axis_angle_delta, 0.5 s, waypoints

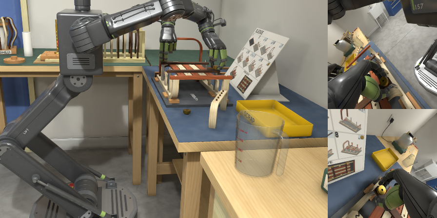R 573 -112 975, -1 0 -100, 34 -94 0, 32, tips 15 23 124, 24 70 125, 7 71 126, -10 40 66, -21 39 60. L 375 54 976, -1 0 -100, 16 99 0, 32, tips 15 -23 124, 24 -70 125, 6 -71 125, -10 -41 66, -21 -39 60. Base. Camera 108 -1483 1264, 17 93 -33, 99 -17 4

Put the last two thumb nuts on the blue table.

right position: 0.0 -0.1 0.0; rotation: -0.82 0.04 -0.56 0.3; gripper: 3.2; thumb: -0.1 0.0 0.0; index: 0.0 0.0 0.0; middle: 0.0 0.0 0.0; ring: 0.0 -0.1 -0.1; little: 0.0 0.0 0.0
left position: -0.1 -0.1 0.0; rotation: 0.30 -0.31 -0.90 0.4; gripper: 3.2; thumb: 0.0 0.0 0.0; middle: 0.0 0.0 0.0; ring: 0.0 0.0 0.0; little: 0.1 0.0 -0.1
base: 0.0 0.0 0.0
